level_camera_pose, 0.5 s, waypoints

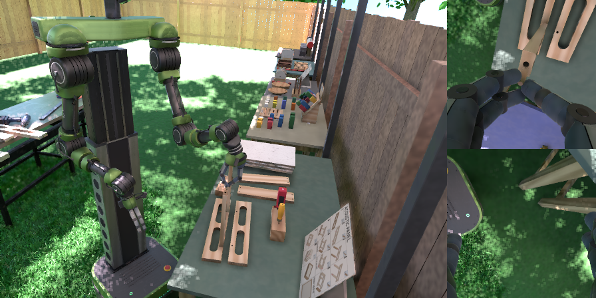R -343 957 1067, 31 94 -16, 48 -29 -83, 126, tips 0 -75 146, 12 74 147, -12 74 147. L 59 711 1062, -23 97 -12, 97 23 -1, 0, tips 0 8 145, 12 -9 147, -12 -3 145. Base. Camera 1867, 3 46 89, 100 -6 0
R414739517531594484548471417126t500500500i500500500m500500500 L515678515477597488597523499000t500500500i500500500m500500500 B500500500

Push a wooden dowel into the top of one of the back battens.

R414739517531594484548470417126 L514680514477597488597522497000t500497499i500506497
